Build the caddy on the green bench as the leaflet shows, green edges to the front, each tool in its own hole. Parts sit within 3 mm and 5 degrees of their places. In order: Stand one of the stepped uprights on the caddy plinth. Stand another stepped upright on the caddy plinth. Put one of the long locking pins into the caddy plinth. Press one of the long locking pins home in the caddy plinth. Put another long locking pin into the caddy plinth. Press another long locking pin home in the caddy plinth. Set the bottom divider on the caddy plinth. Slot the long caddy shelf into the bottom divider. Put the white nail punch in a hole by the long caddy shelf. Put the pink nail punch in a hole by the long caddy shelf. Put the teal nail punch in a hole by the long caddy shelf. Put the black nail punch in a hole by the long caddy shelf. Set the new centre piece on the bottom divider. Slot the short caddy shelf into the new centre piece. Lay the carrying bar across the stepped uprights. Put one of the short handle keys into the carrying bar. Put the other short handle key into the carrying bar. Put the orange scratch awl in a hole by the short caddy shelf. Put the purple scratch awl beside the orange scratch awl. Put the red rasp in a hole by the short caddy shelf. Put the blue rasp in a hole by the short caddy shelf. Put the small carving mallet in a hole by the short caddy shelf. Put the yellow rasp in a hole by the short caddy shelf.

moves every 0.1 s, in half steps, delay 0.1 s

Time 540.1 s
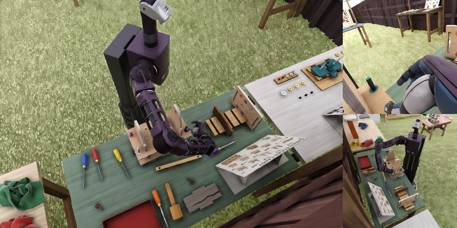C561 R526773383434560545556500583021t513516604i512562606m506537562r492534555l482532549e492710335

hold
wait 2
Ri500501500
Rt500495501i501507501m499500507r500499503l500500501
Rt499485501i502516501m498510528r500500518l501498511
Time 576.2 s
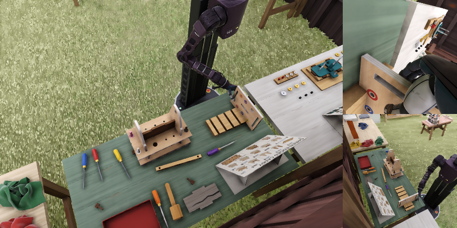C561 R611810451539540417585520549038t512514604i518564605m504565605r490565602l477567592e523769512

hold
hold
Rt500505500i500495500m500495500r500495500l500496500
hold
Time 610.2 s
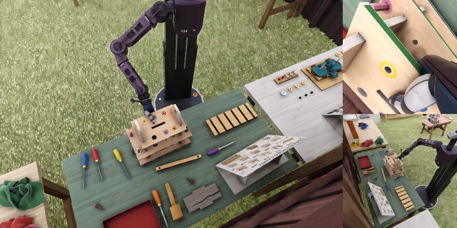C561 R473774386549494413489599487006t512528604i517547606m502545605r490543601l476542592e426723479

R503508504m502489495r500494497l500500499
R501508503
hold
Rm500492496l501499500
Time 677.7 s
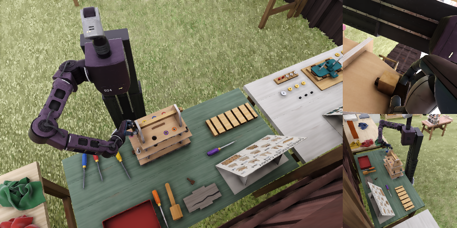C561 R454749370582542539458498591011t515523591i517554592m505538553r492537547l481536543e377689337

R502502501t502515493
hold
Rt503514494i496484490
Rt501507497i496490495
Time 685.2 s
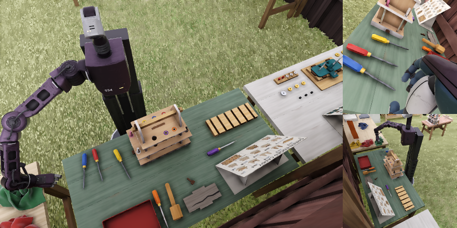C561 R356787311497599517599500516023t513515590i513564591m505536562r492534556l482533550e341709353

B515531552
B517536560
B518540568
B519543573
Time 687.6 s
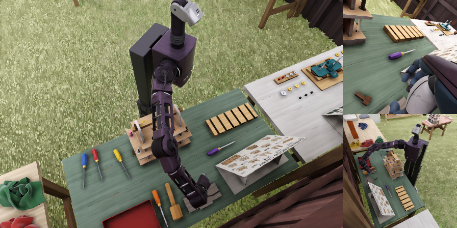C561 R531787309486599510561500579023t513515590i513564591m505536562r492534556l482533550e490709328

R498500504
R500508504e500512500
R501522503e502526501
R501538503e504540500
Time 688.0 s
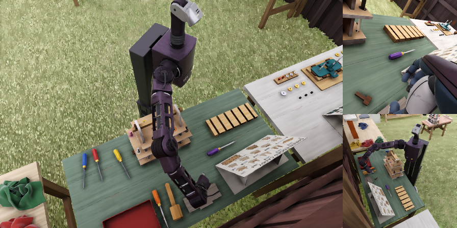C561 R531789309486599510561500579023t513515590i513564591m505536562r492534556l482533550e491711328

R499552502e506550501
R499556502e504556502
R501552503e502554501
R500548504e500552500
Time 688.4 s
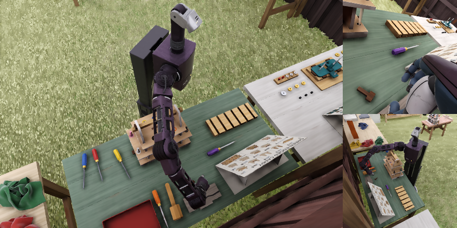C561 R531799309486599510561500579023t513515590i513564591m505536562r492534556l482533550e491722328

R501546503e502548501
R499544502e500548500
R499544502e500548500
R499544502e500548500
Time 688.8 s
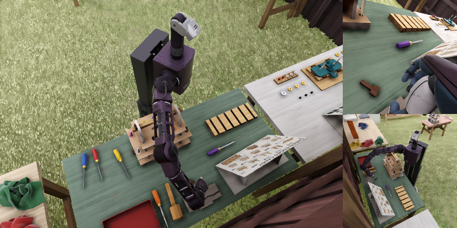C561 R531810309486599510561500579023t513515590i513564591m505536562r492534556l482533550e491731328

R500542504e498546499
R500530504e494538499
R499514502e494520499
hold
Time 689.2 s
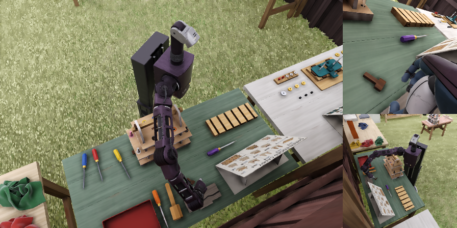C561 R531816309486599510561500579023t513515590i513564591m505536562r492534556l482533550e490738328

hold
hold
hold
hold
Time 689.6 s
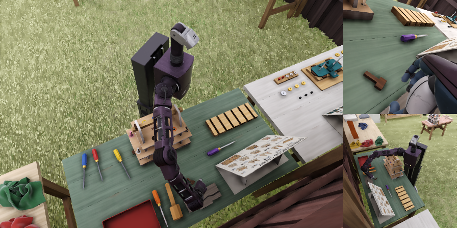C561 R531816309486599510561500579023t513515590i513564591m505536562r492534556l482533550e490738328

R497518523
R495536542500502500500
R493546550
R495546542500502500500
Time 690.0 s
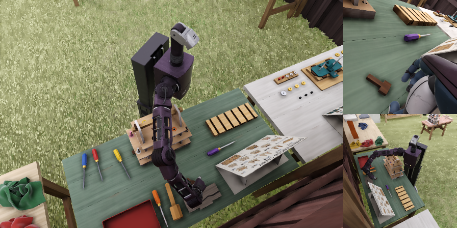C561 R530822315486599510562500579023t513515590i513564591m505536562r492534556l482533550e488739328

R496544527
R498536513
R501520503
hold
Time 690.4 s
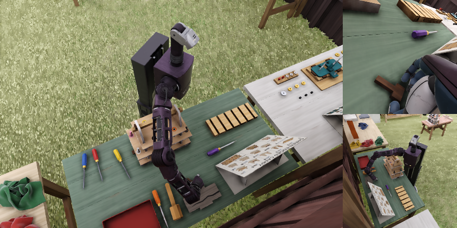C561 R530829318486598511562500579023t513515590i513564591m505536562r492534556l482533550e489743329

hold
hold
hold
hold
R501498503
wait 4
R499502502
R501504503
R501504503
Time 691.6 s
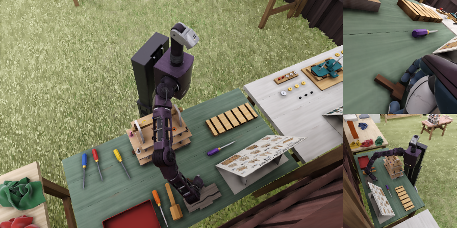C561 R530830318486598511562500579023t513515590i513564591m505536562r492534556l482533550e489744329

R499498502
R499498502i500501500
hold
hold
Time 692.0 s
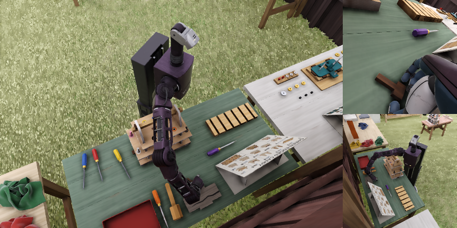C561 R530830318486598511562500579023t513515590i513565591m505536562r492534556l482533550e489744329

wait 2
Rt501504500i501495500
hold
Rt501504500i501495500
R501498503i500495500
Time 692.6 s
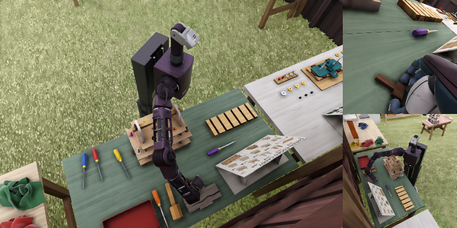C561 R530830318486598511562500579017t514518590i514560591m505536562r492534556l482533550e489744329

Rt500502500i500495500
Rt500502500i500495500
Rt500503500i500495500
Rt500501500i500499500
Rt500506498i501494497m500500499r500500499l500500499
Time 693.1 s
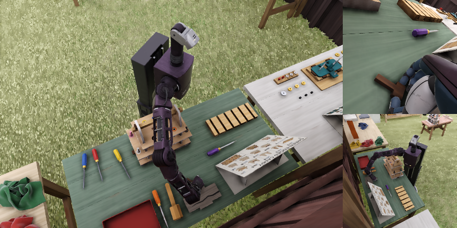C561 R530829318486598511562500579012t514521591i514555592m505536562r492534556l482533550e489744329

Rt502514494i503486492m500500497r500500497l500500498
Rt502521490i504481488
Rt502520490m500500497l501500498
Rt502522489i504479487m500500497r500500498l501501498
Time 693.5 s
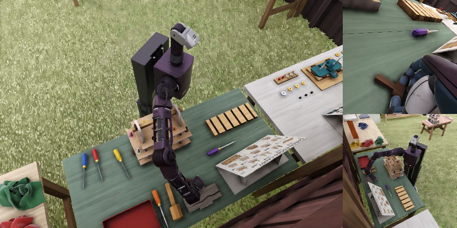C561 R530829318486598511562500579010t514522591i515554591m505536559r492534553l482533548e489744329

Rr500500498
Rm500500497r500500498l500500498
R501496503
R501490503m500500498r500500498l500500498
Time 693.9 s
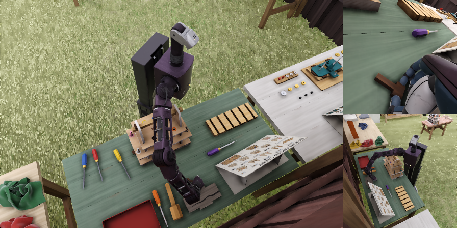C561 R530829318486598511562500579010t514522591i515554592m505536556r492534551l483533546e489743329

R499486502
R499486502m500501498r500500498
hold
hold
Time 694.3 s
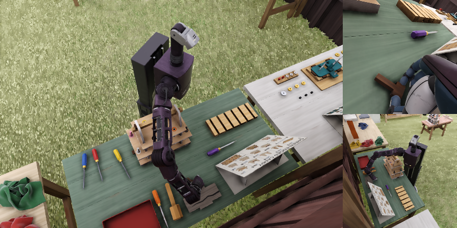C561 R530827318486598510562500579011t514522591i515554592m505537554r492534549l482533544e488742328

Rr499501499l500501499
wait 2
R498480504
R498464504r500501499l500501500
R499456502500502500500
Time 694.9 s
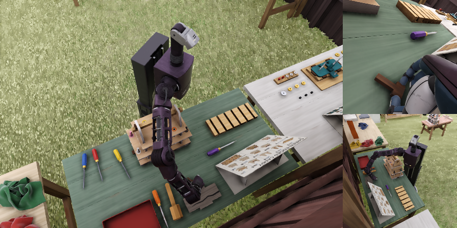C561 R530825318486598511562500579011t514523591i515554592m505537553r491535548l482534543e486740328

R499460502
R499474502
hold
hold
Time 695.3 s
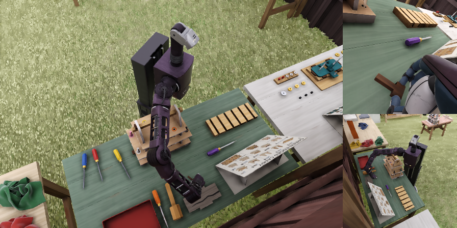C561 R530819318486598511562500578011t514523591i515554592m505537553r491535547l482535543e483737328

hold
R501494503
R501480503e502482501
R499462502e502464501
R499452502e502452501
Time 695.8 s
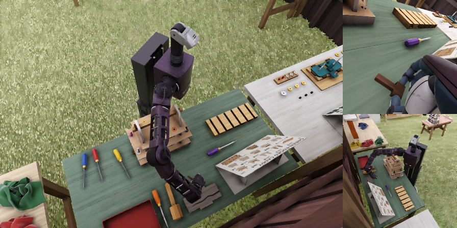C561 R530815318486598511562500578011t514523591i515554592m505537553r491535547l482535543e483733328

R500454504e502454501
R501460503e503464499
R501476503e503478499
hold
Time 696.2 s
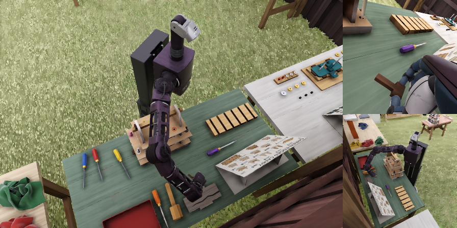C561 R530807318486598511562500578011t514523591i514554592m505537553r491535547l482535543e484725328

R499498502
hold
hold
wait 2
B500504500
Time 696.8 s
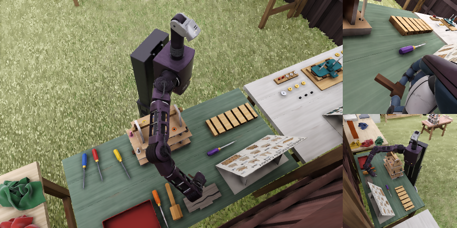C561 R529807318486598511562500578011t514523591i515554592m505537553r491535547l482535543e483725328

B500510499
B500517499
B501523499
B501530498
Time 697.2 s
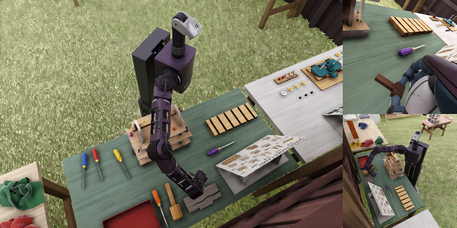C561 R533807323486598511563500578011t514523591i515554592m505537553r491535547l482535543e487725333

B501535497
B501541497
B501546498
B501551497
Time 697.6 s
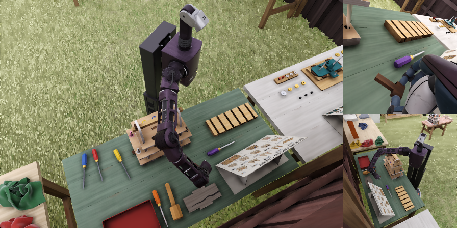C561 R541807337486598511563500577011t514523591i515554592m505537553r491535547l482535543e495725348

B502555496
B502559496
B502563496
B502566496
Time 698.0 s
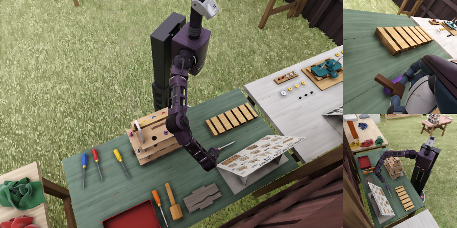C561 R554807358486598511564500577011t514523591i515554592m505537553r491535547l482535543e508725369

B502568496
B502570496
B502572496
B502573495
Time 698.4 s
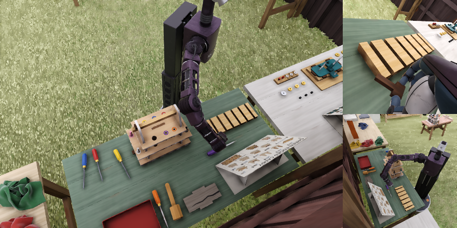C561 R570807383487598511565500576011t514523591i515554592m505537553r491535547l482535543e524725394

B502574495
B502573495
R501498503 B502572496
B502571496
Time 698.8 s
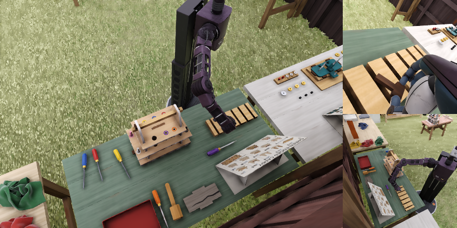C561 R586807408487598511566500575011t514523591i515554592m505537553r491535547l482535543e541725421

B502568496
B502567496
B502563496
B502560496
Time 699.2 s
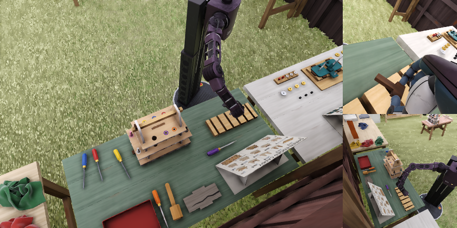C561 R602807432487598512567500574011t514523591i515554592m505537553r491535547l482535543e557725444

B501556496
B501551496
B501546497
B501541498
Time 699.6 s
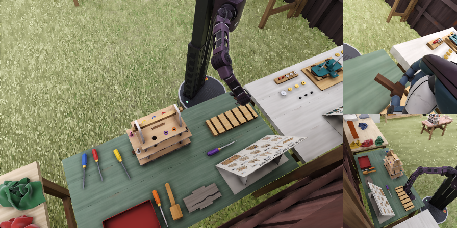C561 R614807450487598512568500573011t514523591i515554592m505537553r491535547l482535543e569725462

B501536498
B501529498
B501524498
B501518499
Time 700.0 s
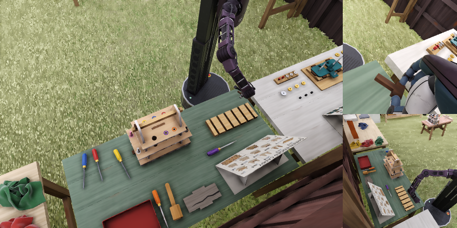C561 R622807461487598512568500573011t514523591i515554592m505537553r491535547l482535543e576725473

B500511500
hold
hold
hold
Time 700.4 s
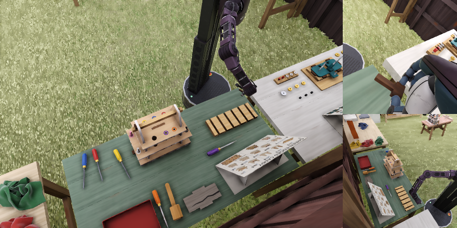C561 R623807462487598512568500573011t514523591i514554592m505537553r491535547l482535543e578725475

hold
hold
R487488498496508494500
R470476487493516487500
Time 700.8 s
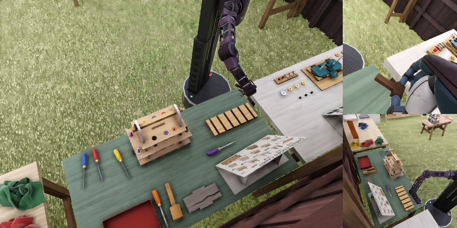C561 R622806461490599511571500571011t514523591i515554592m505537553r491535547l482535543e576725476

R454466479488524483500
R448462479486528479500
R448460479484530479500
R448460479483532480500
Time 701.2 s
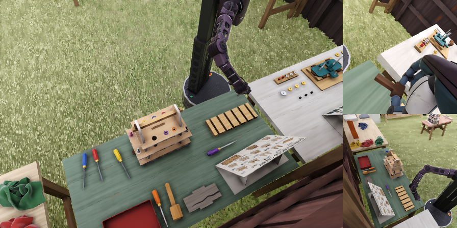C561 R612799456505600501583495556011t514523591i515554592m505537553r491535547l482535543e558720480

R448460479483532480500
R446460478482532482500
R446460478481530484500
R451462478481530484500
